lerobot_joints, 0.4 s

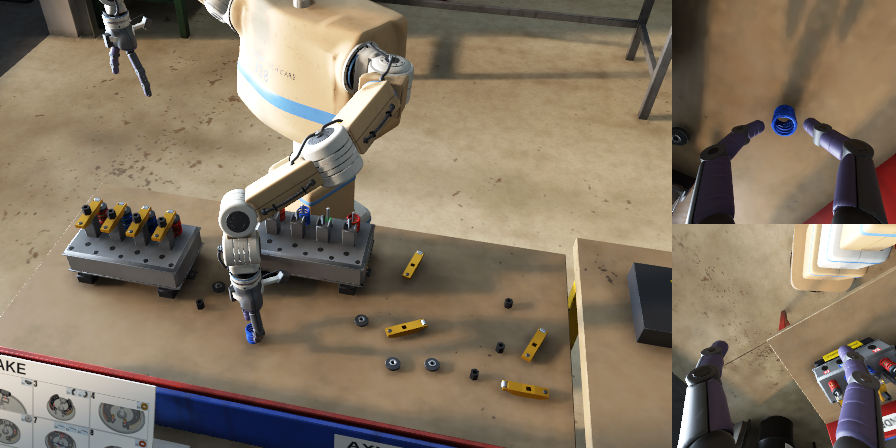R joints 143 43 -116 119 -83 37 69, 325 -306 299, 0 0 -100, 0 100 0, 126, tips 0 -74 146, 0 74 147. L joints 95 25 -123 61 -63 18 18, 487 332 45, 0 0 -100, 36 93 0, 45, tips 0 31 146, 0 -31 146. Torso joints 507. Base. Camera 972 1060 1142, -52 -52 -68, -71 70 1
{"right_j1.pos": 142.9, "right_j2.pos": 43.2, "right_j3.pos": -116.1, "right_j4.pos": 118.8, "right_j5.pos": -83.4, "right_j6.pos": 37.0, "right_j7.pos": 69.1, "right_grip.pos": 100, "right_thumb_x.pos": 0.0, "right_thumb_y.pos": -74.4, "right_thumb_z.pos": 146.1, "right_index_x.pos": 0.0, "right_index_y.pos": 73.7, "right_index_z.pos": 146.7, "left_j1.pos": 95.3, "left_j2.pos": 25.4, "left_j3.pos": -123.4, "left_j4.pos": 60.9, "left_j5.pos": -63.3, "left_j6.pos": 18.3, "left_j7.pos": 17.6, "left_grip.pos": 36, "left_thumb_x.pos": 0.0, "left_thumb_y.pos": 31.1, "left_thumb_z.pos": 146.0, "left_index_x.pos": 0.0, "left_index_y.pos": -30.8, "left_index_z.pos": 146.4, "t1.pos": 506.9, "forward.pos": 0.0, "left.pos": 0.0, "turn_left.pos": 0.0}

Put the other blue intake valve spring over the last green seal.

{"right_j1.pos": 142.9, "right_j2.pos": 43.2, "right_j3.pos": -116.1, "right_j4.pos": 118.9, "right_j5.pos": -83.4, "right_j6.pos": 37.0, "right_j7.pos": 69.1, "right_grip.pos": 100, "right_thumb_x.pos": 0.0, "right_thumb_y.pos": -74.4, "right_thumb_z.pos": 146.1, "right_index_x.pos": 0.0, "right_index_y.pos": 73.6, "right_index_z.pos": 146.8, "left_j1.pos": 93.8, "left_j2.pos": 25.1, "left_j3.pos": -123.5, "left_j4.pos": 60.0, "left_j5.pos": -62.2, "left_j6.pos": 17.7, "left_j7.pos": 17.5, "left_grip.pos": 36, "left_thumb_x.pos": 0.0, "left_thumb_y.pos": 31.1, "left_thumb_z.pos": 146.0, "left_index_x.pos": 0.0, "left_index_y.pos": -30.5, "left_index_z.pos": 146.3, "t1.pos": 506.9, "forward.pos": 0.1, "left.pos": 0.0, "turn_left.pos": 0.0}
